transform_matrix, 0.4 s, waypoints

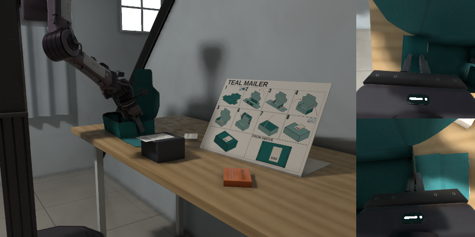R 390 -145 37, 42 -1 -91, -1 -100 0, 2. L 382 93 106, 47 0 -88, -1 -100 0, 20. Base. Camera -145 -1470 329, 47 87 -17, 88 -48 0
right matrix: 0.908 -0.011 0.419 0.390 -0.010 -1.000 -0.006 -0.145 0.419 0.001 -0.908 0.037; gripper: 0.002
left matrix: 0.883 -0.006 0.469 0.382 -0.005 -1.000 -0.004 0.093 0.469 0.001 -0.883 0.106; gripper: 0.020
base: 0.000 0.000 0.000

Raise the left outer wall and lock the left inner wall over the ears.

right matrix: 0.914 -0.010 0.406 0.389 -0.009 -1.000 -0.002 -0.145 0.406 -0.002 -0.914 0.033; gripper: 0.000
left matrix: 0.884 -0.006 0.468 0.382 -0.006 -1.000 -0.003 0.091 0.468 0.000 -0.884 0.106; gripper: 0.000
